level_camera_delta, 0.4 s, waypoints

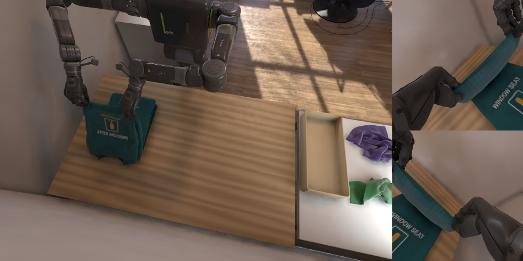R -526 811 500, 0 99 -16, -4 -16 -99, 0, tips 16 36 125, 20 52 126, 3 51 126, -13 47 122, -28 49 109. L -314 816 448, -8 99 -14, 49 16 86, 3, tips 17 -33 125, 22 -52 126, 5 -52 127, -13 -47 122, -27 -49 110. Base. Camera 1070, -1 92 40, 100 1 0

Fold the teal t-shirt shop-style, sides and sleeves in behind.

R508532539500500500499t504539480i498477489m502488493r500501500l500500500 L508533538500498500497t503459480i496524488m500515492r500499500l500500500 B500500500
